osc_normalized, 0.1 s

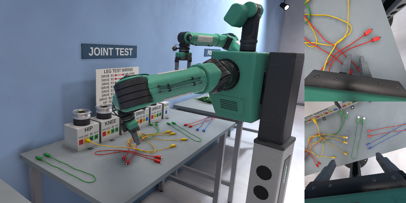R 491 -99 390, 0 0 -100, 0 -100 0, 110. L 379 382 90, -14 -33 -93, -92 39 0, 22. Camera -418 1121 537, 67 -71 -22, -72 -70 4

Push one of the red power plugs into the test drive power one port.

[0.000, 0.000, 0.000, 0.000, 0.000, 0.000, -1.00, -0.105, -0.053, -0.010, 0.001, 0.007, -0.266, 0.60]
